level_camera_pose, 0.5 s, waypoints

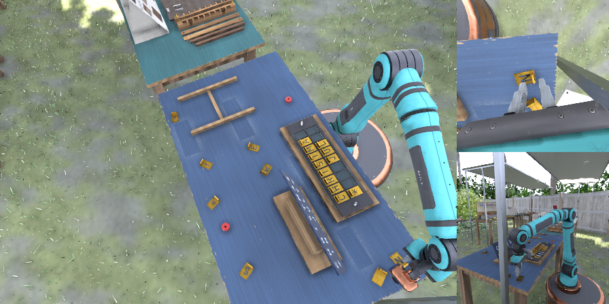R 487 1012 118, 0 100 0, 51 0 -86, 24. Base. Camera 1918, -9 87 49, 99 10 0
R622753279500600500551500414024 B500500500

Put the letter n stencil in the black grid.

R622762279500600500551500414024
